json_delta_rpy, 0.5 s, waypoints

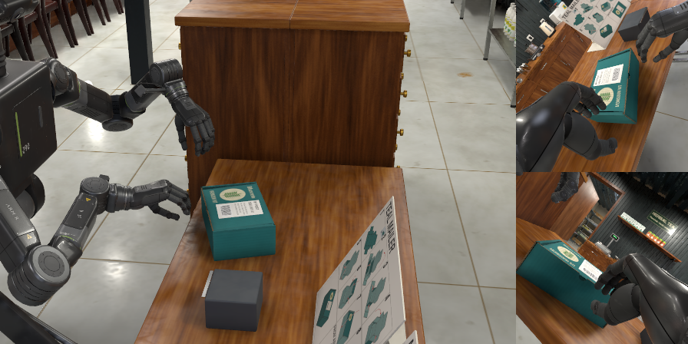R 417 48 100, 59 26 -76, 69 32 65, 17, tips 15 31 124, 22 63 126, 4 62 125, -12 62 122, -27 64 110. L 404 256 183, 7 -5 -100, -77 63 -9, 50, tips 15 -15 124, 21 -79 125, 4 -79 125, -12 -80 122, -27 -82 110. Base. Camera 827 -1425 929, -13 89 -43, 99 14 0

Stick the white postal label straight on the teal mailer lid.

{"right": {"position": {"x": 7.2, "y": -42.5, "z": 33.7}, "rotation": {"roll": -3.3, "pitch": 6.5, "yaw": 5.2}, "grip": 0.34, "thumb": {"thumb_x": 0.4, "thumb_y": -7.2, "thumb_z": 0.1}, "index": {"index_x": -0.5, "index_y": 7.5, "index_z": -0.5}, "middle": {"middle_x": 0.0, "middle_y": 8.8, "middle_z": -0.1}, "ring": {"ring_x": 0.0, "ring_y": 8.9, "ring_z": 0.0}, "little": {"little_x": 0.0, "little_y": 8.8, "little_z": 0.1}}, "left": {"position": {"x": -0.1, "y": 0.1, "z": 0.0}, "thumb": {"thumb_x": 0.1, "thumb_y": 0.3, "thumb_z": 0.0}, "index": {"index_x": -0.1, "index_y": 0.7, "index_z": 0.0}, "middle": {"middle_x": 0.1, "middle_y": -0.6, "middle_z": 0.1}, "ring": {"ring_x": 0.1, "ring_y": 0.4, "ring_z": 0.0}, "little": {"little_x": 0.0, "little_y": 0.5, "little_z": 0.0}}}
